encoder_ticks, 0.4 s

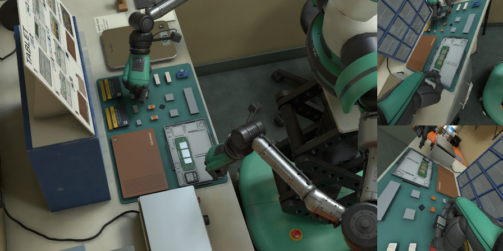R joints 61 42 -62 78 92 -61 -52, 555 -150 29, -1 -1 -100, 27 96 -1, 17, tips 17 25 107, 18 68 108, 6 45 64, -10 42 58, -22 41 52. L joints 54 67 -64 132 58 -74 34, 366 175 73, -28 16 -95, -83 45 33, 0, tips 32 -78 94, 29 -110 121, 5 -41 64, -10 -38 59, -22 -37 55. Torso joints 227. Base. Camera 604 914 1370, -10 -57 -82, -99 15 1
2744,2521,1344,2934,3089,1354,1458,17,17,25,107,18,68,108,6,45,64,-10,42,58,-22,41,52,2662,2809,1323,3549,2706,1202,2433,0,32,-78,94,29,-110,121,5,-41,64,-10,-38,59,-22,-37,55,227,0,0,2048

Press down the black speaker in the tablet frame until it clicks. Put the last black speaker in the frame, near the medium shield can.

2688,2559,1291,3206,2666,1460,2171,2,18,27,105,18,64,106,6,45,64,-10,42,58,-21,41,52,2661,2809,1323,3549,2706,1202,2433,0,32,-78,94,30,-109,122,5,-41,64,-10,-37,59,-21,-37,55,227,0,0,2048
